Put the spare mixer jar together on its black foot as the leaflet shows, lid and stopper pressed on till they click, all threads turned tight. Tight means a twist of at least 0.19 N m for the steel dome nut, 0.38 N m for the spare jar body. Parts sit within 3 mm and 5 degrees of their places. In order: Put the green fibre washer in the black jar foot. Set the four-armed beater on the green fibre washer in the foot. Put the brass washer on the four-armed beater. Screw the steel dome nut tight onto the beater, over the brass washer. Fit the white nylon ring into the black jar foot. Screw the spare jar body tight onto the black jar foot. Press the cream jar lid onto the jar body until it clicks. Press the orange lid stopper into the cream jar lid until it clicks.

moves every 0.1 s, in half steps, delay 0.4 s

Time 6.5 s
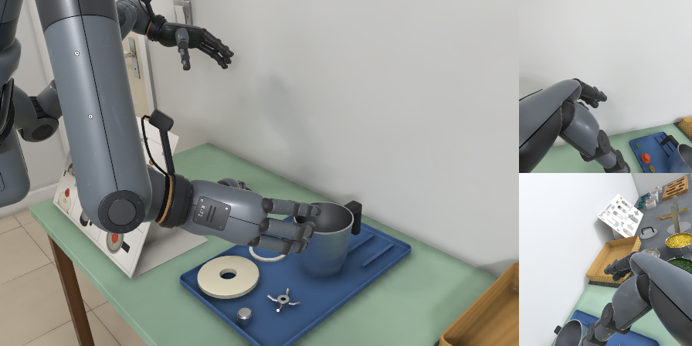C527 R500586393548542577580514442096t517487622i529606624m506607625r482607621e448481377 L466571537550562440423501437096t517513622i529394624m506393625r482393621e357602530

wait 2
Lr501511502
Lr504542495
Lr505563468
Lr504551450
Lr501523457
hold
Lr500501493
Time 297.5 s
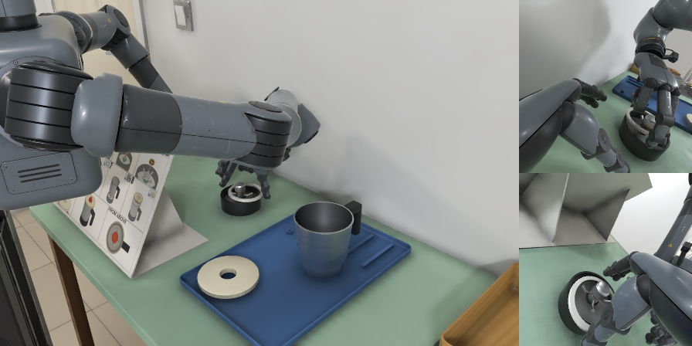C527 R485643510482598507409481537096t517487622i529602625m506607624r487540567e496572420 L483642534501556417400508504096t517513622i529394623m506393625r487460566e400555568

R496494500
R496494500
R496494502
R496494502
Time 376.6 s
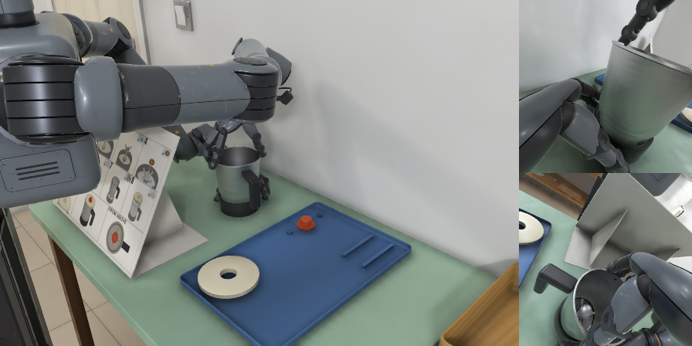C527 R481621506500600500406500465096t517483620i529610622m506607624r483601621e493558433 L483651514502556417400508503096t517513622i529394623m506393625r487460566e401563567

hold
Rt501521503i498477506r500497501 L502500498
hold
Lt500498501
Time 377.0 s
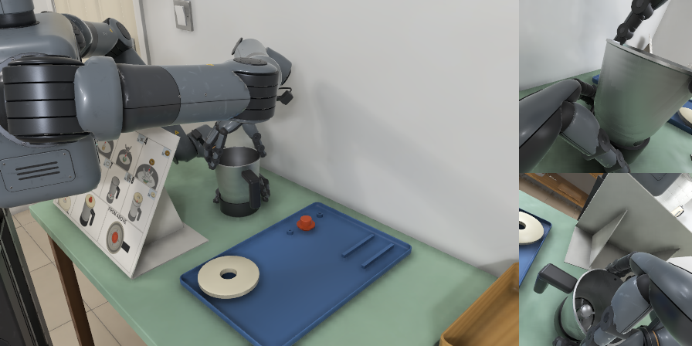C527 R481621506500600500406500465096t517483620i529610622m506607624r483601621e493558433 L483651512502556417400509503096t517514622i529394623m506393625r487460566e401563567

Lt500496502i499505502m500501500
Lt500497501i499510502m500507500
Lt501498501m500512500
Lt501494502i500502500m500501500
Rt499520503i498476506r500498500 Lt501485504i500504501m500499500r500500499
Lt501478505i500508503m500502501r500500497
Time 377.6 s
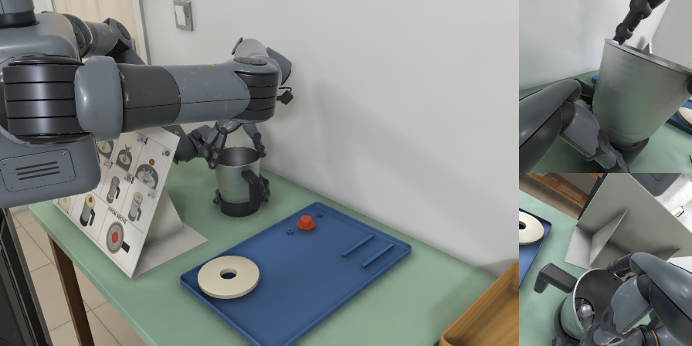C527 R481621506500600500406500465096t518484621i529610622m506608624r483602622e493558433 L483651511502556417400509503096t516514621i529396624m506394625r487460566e401563567

Lt500475505i499512503m500507501
Lt500477504i499513503r500500497
Rt499519503i498475506r500497501 Li499515503r500500497
Lt501479504
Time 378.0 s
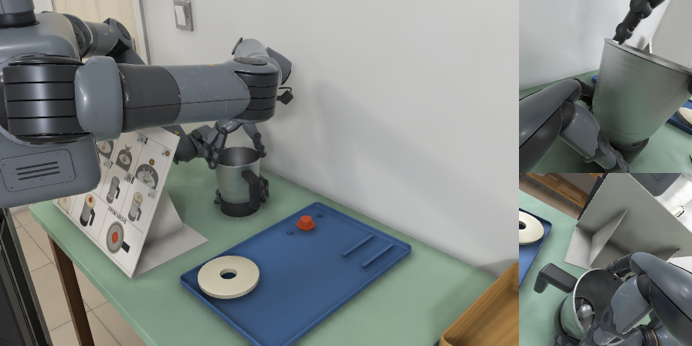C527 R481621506500600500406500465096t518484621i529610622m506608624r482602621e493558433 L483651511502556417400508503095t516511622i529399624m506399625r487460566e401563567

Lr500500497
Rt499522504i498472507m500487502
R500516500500512500500t499529504i497468507m500485502r500496501 Lr500499497
R500516500500524500500t499530504i497467507e512502479
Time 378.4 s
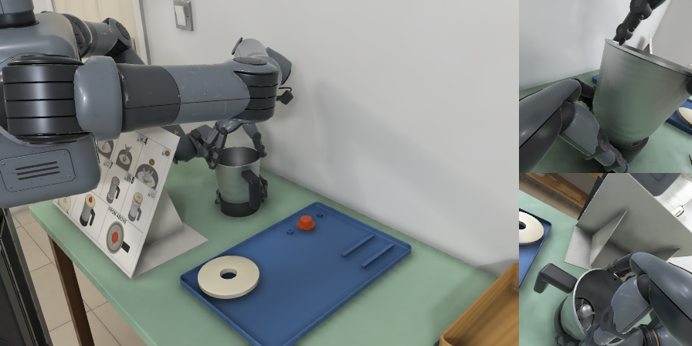C527 R481621506500600500406500465096t518484621i529610622m506608624r482602621e493558433 L483651512502556417400508503092t516509623i529398625m506402626r487460562e401563567

R500518500502530500500t500536504i498473506m500486501
R500520500502532500500i498473506 Lt502479504r500499499
R500520500500532500500
R500522500500532500500
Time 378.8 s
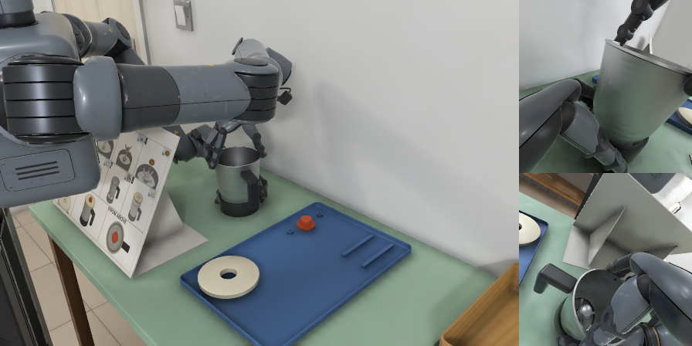C527 R481621506501600499404500471096t517483620i529609622m506607625r483601622e494558432 L483651512502556417400508503092t515509623i529399625m506402626r487459558e401563567

R498522500502534500500
R498522500502534500500
R500522500500532500500e511502471
R500522500500532500500
